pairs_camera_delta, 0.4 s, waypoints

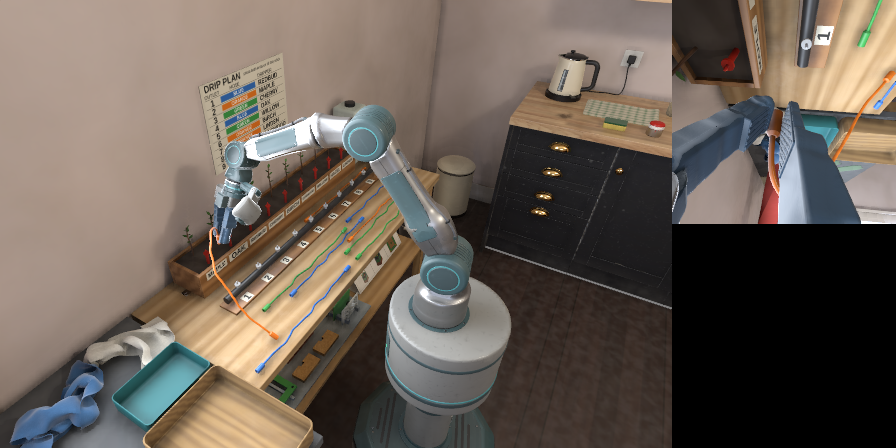R -324 42 1268, -28 92 26, 70 38 -61, 12. Base. Camera 1001, -1 -80 -60

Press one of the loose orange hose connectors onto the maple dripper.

position x=-60 y=+3 z=+54 rotation rx=+0.1 ry=+0.0 rz=+0.5 grip=-5 | base forward=+0 left=+0 turn_left=+0.0
